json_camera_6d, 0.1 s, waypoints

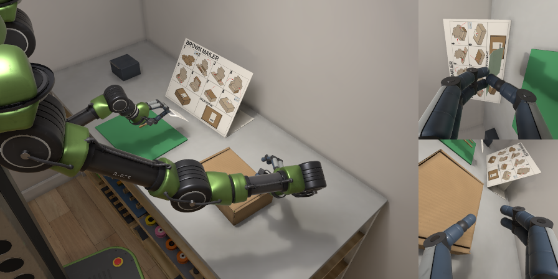R 180 98 1183, -28 -29 91, 48 -87 -13, 40, tips 0 -29 145, 12 28 147, -12 28 146. L -176 -111 1401, 74 -13 66, -28 83 48, 0, tips 0 5 143, 12 -7 146, -12 -7 146. Base. Camera 1839, 0 -73 -68
{"right": {"position": [0.180, 0.098, 1.183], "rotation": [-0.828, -0.405, -0.388, 0.483, -0.866, -0.128], "gripper": 0.040, "thumb": [0.000, -0.029, 0.145], "index": [0.012, 0.028, 0.147], "middle": [-0.012, 0.028, 0.146]}, "left": {"position": [-0.176, -0.111, 1.401], "rotation": [0.615, 0.540, -0.574, -0.283, 0.831, 0.479], "gripper": 0.000, "thumb": [0.000, 0.005, 0.143], "index": [0.012, -0.007, 0.146], "middle": [-0.012, -0.007, 0.146]}, "base": [0.000, 0.000, 0.000]}

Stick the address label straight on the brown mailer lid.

{"right": {"position": [0.180, 0.098, 1.183], "rotation": [-0.829, -0.408, -0.382, 0.486, -0.864, -0.133], "gripper": 0.040, "thumb": [0.000, -0.030, 0.145], "index": [0.012, 0.028, 0.146], "middle": [-0.012, 0.028, 0.146]}, "left": {"position": [-0.082, -0.037, 1.325], "rotation": [0.657, 0.509, -0.556, -0.258, 0.845, 0.469], "gripper": 0.000, "thumb": [0.000, -0.008, 0.136], "index": [0.012, 0.009, 0.137], "middle": [-0.012, 0.010, 0.138]}, "base": [0.000, 0.000, 0.000]}
